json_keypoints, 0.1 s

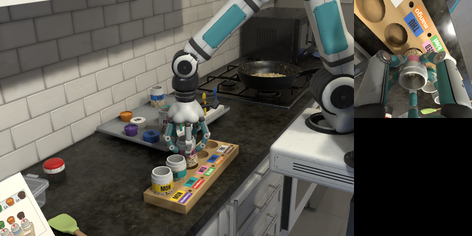R 416 228 94, 1 2 -100, -6 100 1, 52, tips 0 -34 146, 33 -11 146, 20 27 146, -19 27 146, -32 -10 146. Base. Camera -153 1090 616, 53 -76 -38, -83 -56 -4
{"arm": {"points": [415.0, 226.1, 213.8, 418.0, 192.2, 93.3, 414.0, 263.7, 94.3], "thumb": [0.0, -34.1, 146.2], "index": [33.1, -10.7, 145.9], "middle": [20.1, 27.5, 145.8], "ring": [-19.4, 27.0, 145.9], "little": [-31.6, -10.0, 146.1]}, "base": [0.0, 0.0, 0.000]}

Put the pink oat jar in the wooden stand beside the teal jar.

{"arm": {"points": [415.9, 226.7, 210.1, 417.2, 199.6, 89.8, 414.1, 256.1, 90.4], "thumb": [0.0, -20.5, 140.6], "index": [14.0, -5.0, 137.6], "middle": [8.6, 11.5, 137.5], "ring": [-8.2, 11.1, 137.6], "little": [-12.1, -4.0, 137.6]}, "base": [0.0, 0.1, 0.000]}
